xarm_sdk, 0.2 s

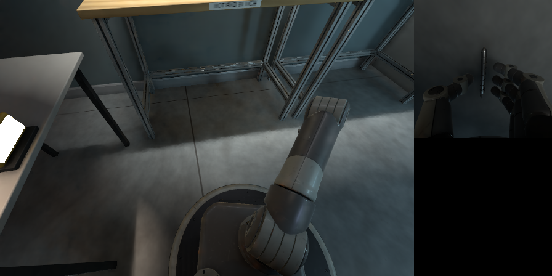R 588 -407 97, 0 0 -100, 74 -67 0, 40, tips 0 -33 175, 30 30 178, 0 31 178, -30 31 178. Base. Head 4 55. Camera 12 162 1006, 58 4 -82, 7 -100 0
arm.set_servo_cartesian([588.4, -407.3, 96.6, 179.9, 0.1, 47.6])
arm.set_gripper_position(225)
arm.move_thumb(0.0, -32.9, 175.3)
arm.move_index(30.3, 30.4, 177.9)
arm.move_middle(0.0, 30.8, 177.7)
arm.move_ring(-30.3, 30.6, 177.7)
base.move(0.0, 0.0, 0.0)
head.move(4.2, 54.7)

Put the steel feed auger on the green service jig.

arm.set_servo_cartesian([588.4, -408.3, 70.4, 179.9, 0.1, 47.6])
arm.move_thumb(0.0, -32.5, 175.4)
arm.move_index(30.3, 30.5, 177.8)
arm.move_middle(0.0, 30.9, 177.7)
arm.move_ring(-30.3, 30.7, 177.7)
base.move(-0.1, 0.0, 0.0)
